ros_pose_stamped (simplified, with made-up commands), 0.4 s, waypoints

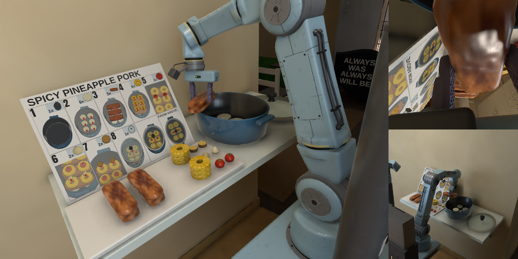R 493 40 159, -8 16 -98, -90 -43 0, 47. Camera -124 479 432, 73 -50 -46, -61 -79 -11
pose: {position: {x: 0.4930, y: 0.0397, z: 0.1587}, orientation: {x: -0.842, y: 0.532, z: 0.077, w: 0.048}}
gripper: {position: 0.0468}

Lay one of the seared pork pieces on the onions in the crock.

pose: {position: {x: 0.5568, y: -0.0841, z: 0.1423}, orientation: {x: -0.707, y: 0.702, z: 0.065, w: 0.061}}
gripper: {position: 0.0440}
